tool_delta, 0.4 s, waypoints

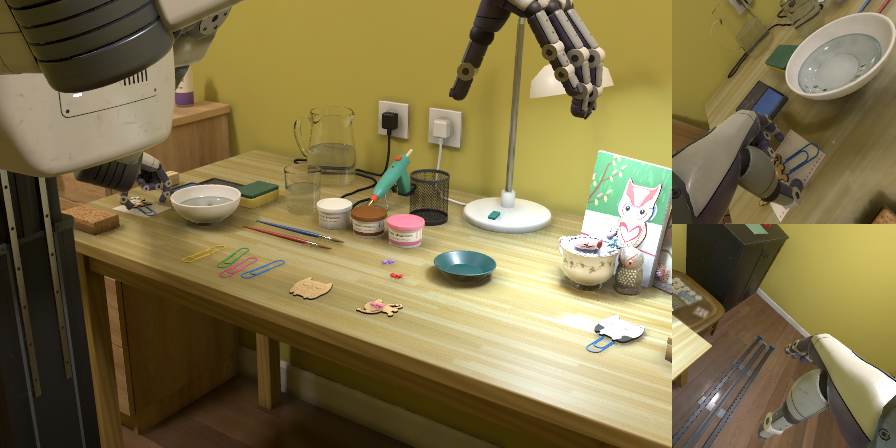R 167 142 717, 0 100 0, 86 0 -50, 96, tips 15 -12 123, 21 106 124, 4 106 125, -13 107 122, -28 104 102. L -412 554 1626, 0 100 1, -84 0 -54, 38, tips 16 -10 120, 15 -83 121, 6 -43 74, -10 -40 66, -21 -39 59. Base. Camera 573, 0 35 94, 100 0 0

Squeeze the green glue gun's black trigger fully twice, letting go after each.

R500500500 L511470433503503497508t499504503i500494503m500499499r500499499l500500500 B500500500
